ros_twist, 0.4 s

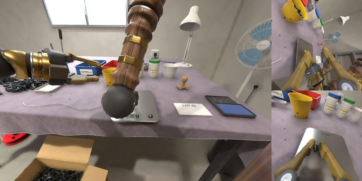R 463 -262 818, 68 -56 -47, -64 -77 0, 11. L 505 -158 936, 4 -96 -29, -6 -29 95, 34. Camera 159 -58 1044, 68 -56 -48, -63 -77 1

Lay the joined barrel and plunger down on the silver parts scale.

right_twist: {linear: {x: 0.002, y: 0.000, z: -0.001}, angular: {x: 0.00, y: 0.00, z: 0.00}}
right_gripper: {position: 0.023}
left_twist: {linear: {x: 0.000, y: 0.000, z: 0.000}, angular: {x: 0.00, y: 0.00, z: 0.00}}
left_gripper: {position: 0.034}
